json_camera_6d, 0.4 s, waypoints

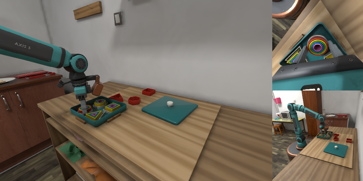R -260 88 670, 5 94 34, -37 -30 88, 69. Base. Camera 340, -5 -94 -34
{"arm": {"position": [-0.260, 0.088, 0.670], "rotation": [-0.929, 0.172, -0.328, -0.367, -0.299, 0.881], "gripper": 0.069}, "base": [0.000, 0.000, 0.000]}

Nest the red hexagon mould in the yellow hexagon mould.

{"arm": {"position": [-0.212, 0.050, 0.678], "rotation": [-0.938, 0.164, -0.306, -0.343, -0.303, 0.889], "gripper": 0.069}, "base": [0.000, 0.000, 0.000]}
